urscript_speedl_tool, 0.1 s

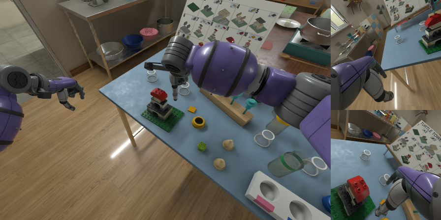R 46 408 421, 5 100 -8, 20 7 98, 49, tips 15 3 126, 15 90 126, 6 44 74, -10 41 66. L -339 428 374, 0 100 0, -26 0 -96, 27, tips 14 -18 124, 15 -76 125, 7 -43 74, -10 -41 66. Base. Head 0 52. Camera 1315, 0 79 61, 100 0 0

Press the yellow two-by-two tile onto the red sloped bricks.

speedl(in_tool([-0.073, 0.021, 0.101, -0.04, -0.05, -1.07]), a=5) # right
rq_move(133) # right
set_thumb([0.002, 0.009, -0.014]) # right
set_index([0.000, 0.000, 0.000]) # right
set_middle([0.000, 0.000, 0.000]) # right
set_ring([0.000, 0.000, 0.000]) # right
speedl(in_tool([0.000, 0.000, 0.000, 0.00, 0.00, 0.00]), a=5) # left
rq_move(184) # left
set_thumb([0.000, 0.000, 0.000]) # left
set_index([0.000, 0.000, 0.000]) # left
set_middle([0.000, 0.000, 0.000]) # left
set_ring([0.000, 0.000, 0.000]) # left
set_base([0.000, 0.000, 0.00])
set_head([0.00, 0.00])
